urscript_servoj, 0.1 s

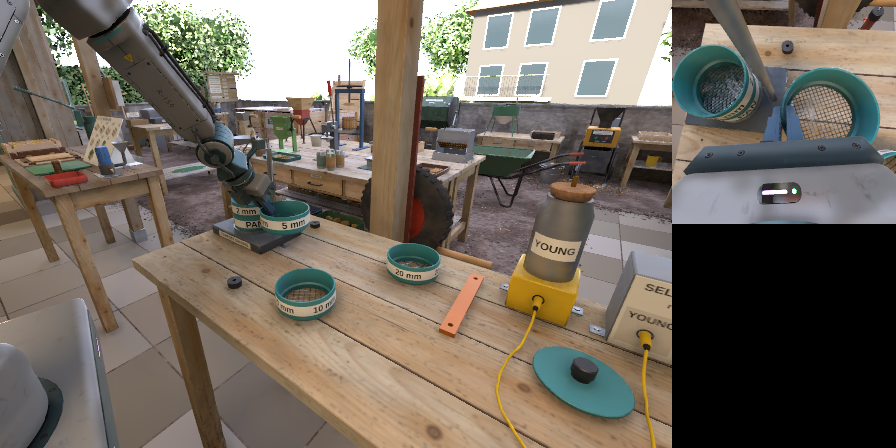R joints -53 35 -21 112 71 1 127, 562 331 127, 55 22 -81, 36 -93 0, 6. Torso joints 582. Base. Camera 220 -355 408, 58 71 -40, 77 -64 -1
servoj([-0.9318, 0.6057, -0.3695, 1.9476, 1.2454, 0.0250, 2.2222])
rq_move(240)
set_torso([0.582])
set_base([0.000, 0.000, 0.0000])

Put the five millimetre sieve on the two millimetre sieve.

servoj([-1.0441, 0.5307, -0.3995, 2.0190, 1.2339, 0.0306, 2.2078])
rq_move(254)
set_base([0.000, 0.000, -0.0001])
